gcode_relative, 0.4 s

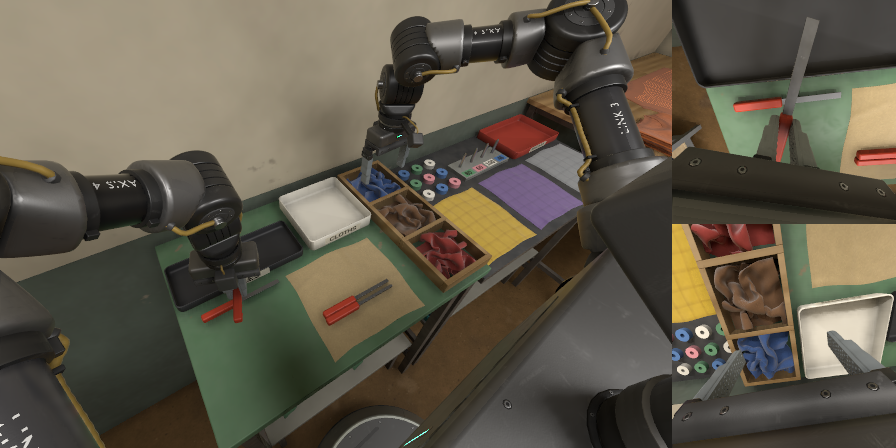R 553 -299 160, 0 0 -100, 0 100 0, 110. L 508 128 69, 0 0 -100, -39 -92 0, 15. Base. Camera 155 175 615, 52 -43 -74, -60 -80 5

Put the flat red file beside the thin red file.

T2 G91 G1 X-4.6 Y4.0 Z-2.5 A-0.1 B0.0 C-15.4 S7.5
